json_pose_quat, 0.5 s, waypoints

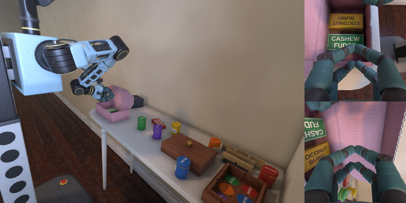R 416 -56 916, 93 -5 -35, 35 -6 94, 0, tips 19 -7 131, 19 6 131, -19 5 131, -19 -8 131. L 417 51 858, -6 -61 -79, -100 10 0, 0, tips 19 6 130, 19 -7 131, -19 -6 130, -19 7 130. Base. Camera -155 -844 1217, 75 58 -32, 63 -77 10
{"right": {"position": [0.416, -0.056, 0.916], "rotation": [0.404, 0.609, 0.552, 0.401], "gripper": 0.000, "thumb": [0.019, -0.007, 0.131], "index": [0.019, 0.006, 0.131], "middle": [-0.019, 0.005, 0.131], "ring": [-0.019, -0.008, 0.131]}, "left": {"position": [0.417, 0.051, 0.858], "rotation": [0.242, 0.635, -0.700, 0.219], "gripper": 0.000, "thumb": [0.019, 0.006, 0.130], "index": [0.019, -0.007, 0.131], "middle": [-0.019, -0.006, 0.130], "ring": [-0.019, 0.007, 0.130]}, "base": [0.000, 0.000, 0.000]}

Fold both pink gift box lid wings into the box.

{"right": {"position": [0.442, -0.126, 0.875], "rotation": [0.147, 0.683, 0.615, 0.365], "thumb": [0.019, -0.003, 0.130], "index": [0.019, 0.002, 0.129], "middle": [-0.019, 0.000, 0.128], "ring": [-0.019, -0.004, 0.129]}, "left": {"position": [0.438, 0.080, 0.882], "rotation": [0.240, 0.633, -0.703, 0.217], "thumb": [0.019, 0.005, 0.130], "index": [0.019, -0.004, 0.129], "middle": [-0.019, -0.003, 0.129], "ring": [-0.019, 0.003, 0.129]}}
